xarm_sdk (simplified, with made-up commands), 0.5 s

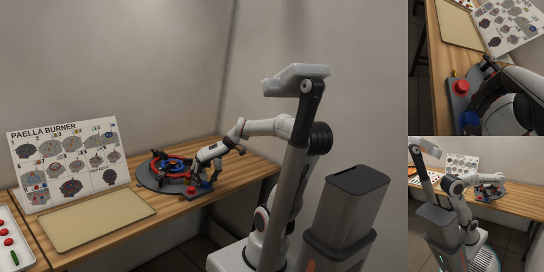R 429 32 48, 1 -2 -100, 55 84 -1, 24, tips 22 43 176, 33 89 178, 9 88 178, -15 61 80, -31 59 73. Base. Camera -480 796 760, 72 -57 -39, -58 -81 12
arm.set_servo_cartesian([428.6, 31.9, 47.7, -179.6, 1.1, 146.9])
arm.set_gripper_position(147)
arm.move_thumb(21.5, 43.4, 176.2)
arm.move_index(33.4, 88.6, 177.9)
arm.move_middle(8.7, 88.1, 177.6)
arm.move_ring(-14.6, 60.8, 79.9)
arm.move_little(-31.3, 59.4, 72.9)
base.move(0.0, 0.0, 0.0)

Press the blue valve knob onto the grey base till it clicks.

arm.set_servo_cartesian([427.6, 31.2, 31.9, -179.6, 1.2, 146.9])
arm.set_gripper_position(46)
arm.move_thumb(26.6, 92.6, 154.2)
arm.move_index(29.7, 63.5, 167.9)
arm.move_middle(7.9, 64.7, 166.1)
arm.move_ring(-14.7, 60.8, 79.2)
arm.move_little(-30.5, 59.4, 72.1)
base.move(-0.1, -0.1, 0.0)
